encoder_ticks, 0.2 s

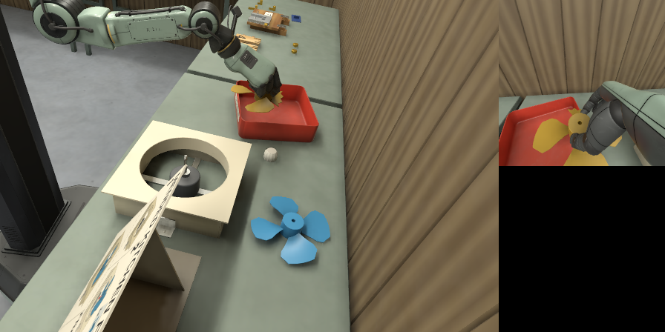R joints -4 5 99 -1 -56 47, 669 81 164, 28 45 -85, 85 -53 0, 25, tips 19 26 148, 20 86 149, 8 54 76, -13 52 68. Torso joints 811. Camera 596 -814 657, 6 74 -67, 99 5 15
2003,2103,3173,2041,1407,2583,25,19,26,148,20,86,149,8,54,76,-13,52,68,811

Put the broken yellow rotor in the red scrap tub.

1937,2159,3095,1982,1429,2663,10,22,53,141,24,60,142,8,54,76,-13,52,68,812
